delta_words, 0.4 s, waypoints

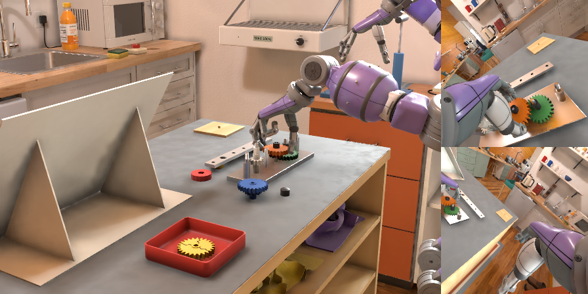R 396 274 1624, 0 100 0, -95 0 32, 96, tips 15 -12 123, 21 106 124, 4 106 125, -13 107 122. L 129 436 1343, -1 100 0, 89 1 -46, 57, tips 15 -9 125, 24 -81 125, 7 -81 125, -11 -43 56. Base. Camera 489, 0 31 95, 100 1 0

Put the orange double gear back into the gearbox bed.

R right 0 L down 8 cw 1 close 15t501485499i499507500m500507499r500500500 B500500500
